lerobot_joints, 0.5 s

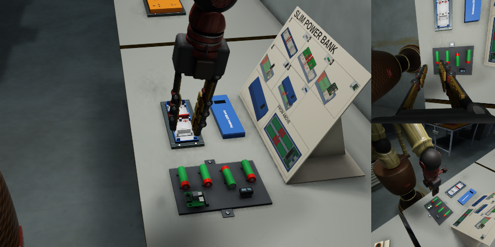R joints -2 21 14 102 9 50 93, 547 53 170, -15 12 -98, 98 -12 -16, 34. Torso joints 249. Camera 328 -716 683, 23 81 -55, 96 -27 0
{"j1.pos": -1.8, "j2.pos": 21.2, "j3.pos": 14.5, "j4.pos": 102.5, "j5.pos": 9.5, "j6.pos": 50.1, "j7.pos": 92.7, "grip.pos": 26, "t1.pos": 249.2}

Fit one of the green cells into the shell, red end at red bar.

{"j1.pos": -6.9, "j2.pos": 18.4, "j3.pos": 16.7, "j4.pos": 106.3, "j5.pos": 0.4, "j6.pos": 37.7, "j7.pos": 103.2, "grip.pos": 26, "t1.pos": 249.2}
